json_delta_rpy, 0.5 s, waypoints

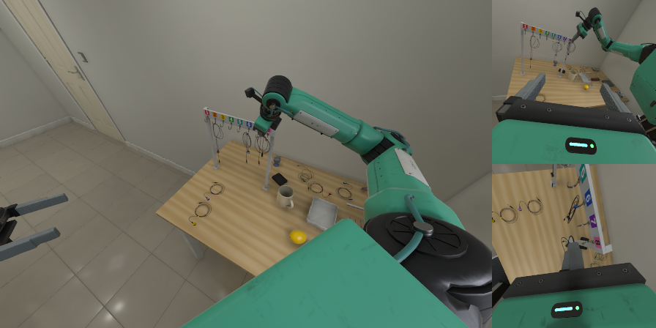R 582 -362 422, 44 -12 -89, 44 -84 32, 0. L 474 229 466, 13 -98 -15, -97 -16 18, 110. Base. Head -29 44. Camera 127 -40 782, 63 -35 -69, -48 -88 0

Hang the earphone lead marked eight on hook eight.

{"right": {"position": {"x": 10.3, "y": -10.2, "z": 10.0}}, "left": {"position": {"x": 0.1, "y": -0.7, "z": 0.1}, "rotation": {"roll": 0.0, "pitch": -0.1, "yaw": 0.0}}, "base": {"forward": -0.1, "left": -0.3, "turn_left": 0.1}}
